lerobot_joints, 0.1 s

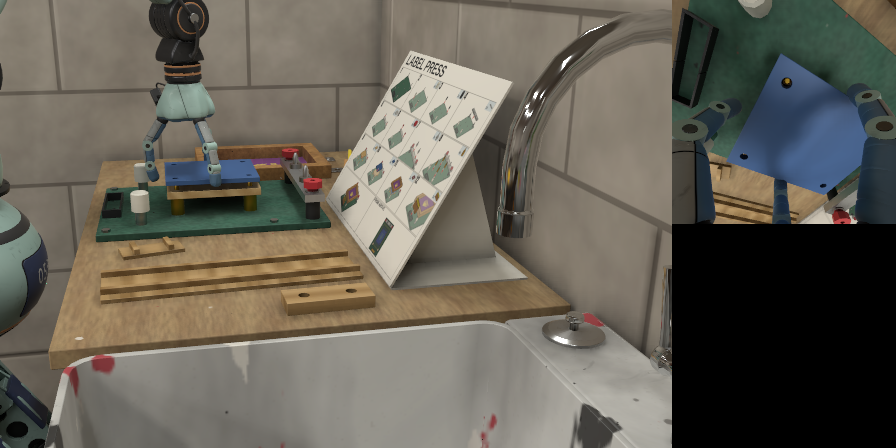R joints -23 9 134 -7 28 29, 296 132 73, 2 1 -100, 100 1 2, 133, tips 0 -59 149, 73 36 146, -74 37 145. Torso joints 268. Base. Camera 266 -1184 391, 20 93 -30, 98 -21 1
{"j1.pos": -23.1, "j2.pos": 9.4, "j3.pos": 134.5, "j4.pos": -7.1, "j5.pos": 27.6, "j6.pos": 28.7, "grip.pos": 94, "thumb_x.pos": 0.0, "thumb_y.pos": -59.1, "thumb_z.pos": 148.6, "index_x.pos": 73.2, "index_y.pos": 36.3, "index_z.pos": 145.8, "middle_x.pos": -74.3, "middle_y.pos": 37.0, "middle_z.pos": 144.9, "t1.pos": 268.2, "forward.pos": 0.0, "left.pos": 0.0, "turn_left.pos": 0.0}

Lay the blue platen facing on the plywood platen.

{"j1.pos": -23.1, "j2.pos": 9.7, "j3.pos": 134.6, "j4.pos": -7.3, "j5.pos": 26.8, "j6.pos": 28.9, "grip.pos": 84, "thumb_x.pos": 0.0, "thumb_y.pos": -59.3, "thumb_z.pos": 148.3, "index_x.pos": 57.6, "index_y.pos": 33.8, "index_z.pos": 150.1, "middle_x.pos": -58.4, "middle_y.pos": 33.7, "middle_z.pos": 149.6, "t1.pos": 268.3, "forward.pos": 0.0, "left.pos": 0.0, "turn_left.pos": 0.0}
